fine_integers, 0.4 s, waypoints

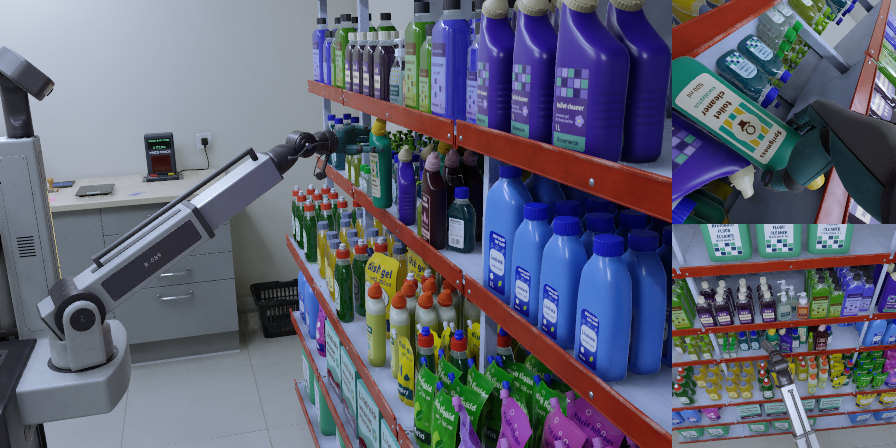R 863 204 527, 93 -36 -6, 36 93 -1, 61, tips 17 8 123, 21 86 123, 4 82 123, -12 81 119, -28 81 107. Base. Camera 328 -1575 832, 21 94 -27, 97 -23 -4
86292,20411,52735,2904,16136,-2905,6150,1723,782,12321,2128,8630,12317,397,8234,12288,-1241,8098,11921,-2771,8081,10661,0,0,0

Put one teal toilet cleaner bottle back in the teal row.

84511,10975,52892,3039,16115,-3055,4648,1298,4278,11419,2001,6890,12352,412,7116,12090,-1237,7613,11917,-2768,8130,10654,-7,13,0
